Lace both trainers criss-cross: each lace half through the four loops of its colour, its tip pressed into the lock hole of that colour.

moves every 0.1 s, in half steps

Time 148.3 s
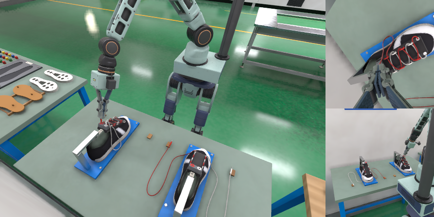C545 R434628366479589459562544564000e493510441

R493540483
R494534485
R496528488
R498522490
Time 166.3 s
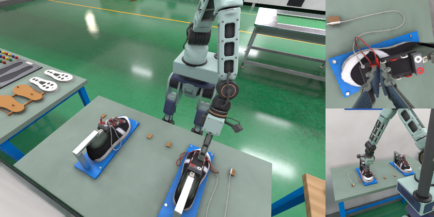C545 R541646327479589460460455420004e545511403

hold
hold
hold
R503490505
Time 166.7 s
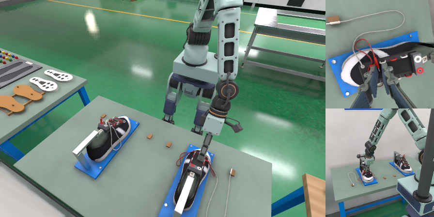C545 R540646327479589460460455420012e545511403

R506480508
R507476510
R512480506
R523488494
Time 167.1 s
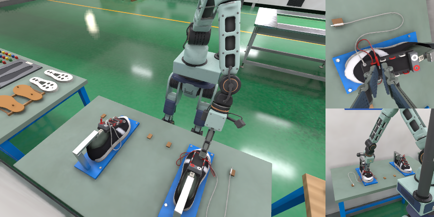C545 R542642329480589460460455420012e545508406

R534498486
R535506483
R529506482
R519504489
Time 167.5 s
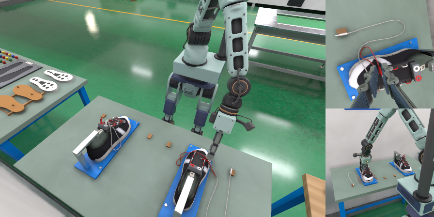C545 R549642325479589460460455420012e547510404

hold
hold
hold
hold
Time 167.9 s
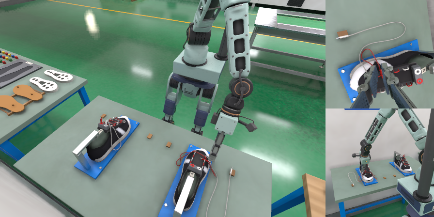C545 R550642325480589460460455420012e547510403

hold
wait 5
R499508496
R499516491
R498522490
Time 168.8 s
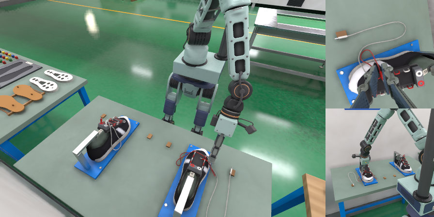C545 R550645324480589460460455420012e547512402

R496520491
R492512496
R493504500
R495502503
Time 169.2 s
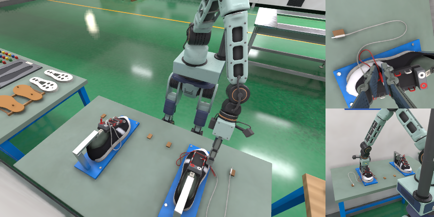C545 R549647323480589460460455420012e548514400

hold
hold
R498500501501500502488
hold
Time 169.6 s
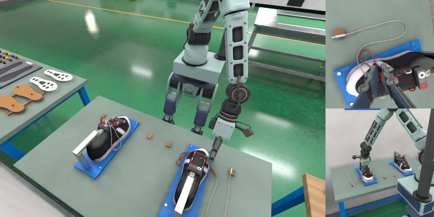C545 R549647323479589460460455420010e548514400

hold
hold
R498496501
R502484506
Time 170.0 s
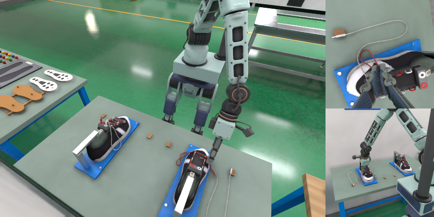C545 R549647323479589460460455420004e548513400

R501472512499496498500
R497474514496486491500
R489484512494476485500
R484492509495470482500
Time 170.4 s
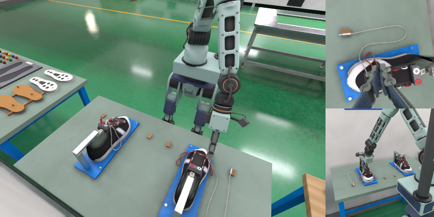C545 R547642326491589456467455417004e544508406

R485498506496470481500
R486502505496472483500
R485500503495476486500e403512511
R491498501496486491500e420514511
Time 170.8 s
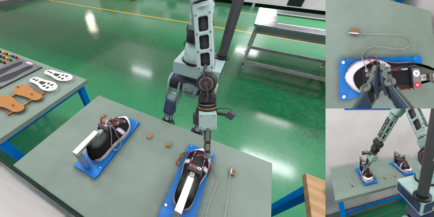C545 R544642327510588453479456413004e527509409

Re467506506
hold
hold
hold
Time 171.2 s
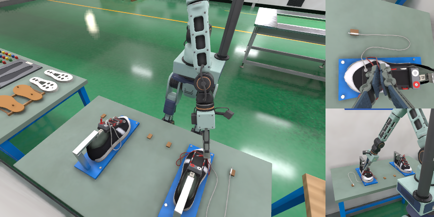C545 R544642327511587453479456413004e523509409

hold
R494512502502502499500e526500489
R484514499501506497500e565494482
R479506495498510497500e569492487
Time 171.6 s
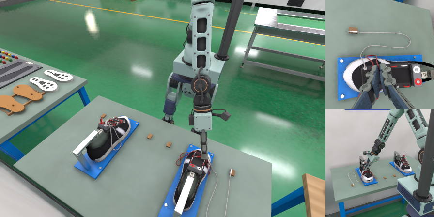C545 R542644327512587453476456413004e529509407

R479500498496516498500e551496494
R476500497498520501500e545498495
R480504499501520504500e549500493
R481506501503520508500
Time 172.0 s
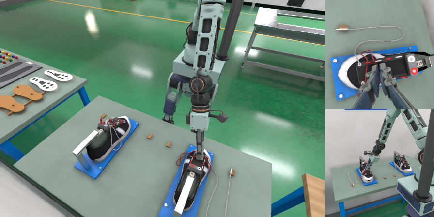C545 R537644327504587451464455418004e540508406

R482506503503518508500
R488504501502512506500
R497502499499504503510
R500500500500500500506
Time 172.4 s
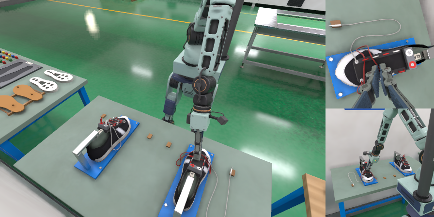C545 R535645327498587451460455420007e547509405

R500500500500500500500
hold
hold
R504490502503502505500
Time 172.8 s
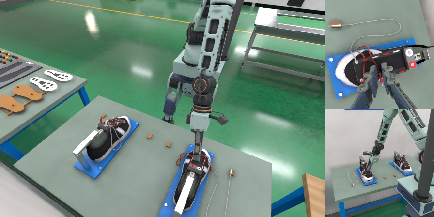C545 R535645327497588452460455420012e547509405

R506482505504506509500
R507476510507508514500
R502482513510510518500
R486492515510510518500
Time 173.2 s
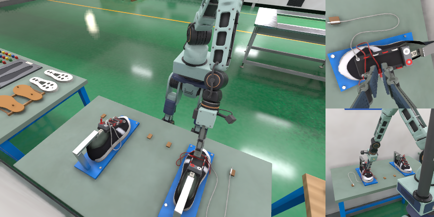C545 R536640329485589457460455420012e552506409

R477506516507508514500
R482506510503504508500
hold
R500500500
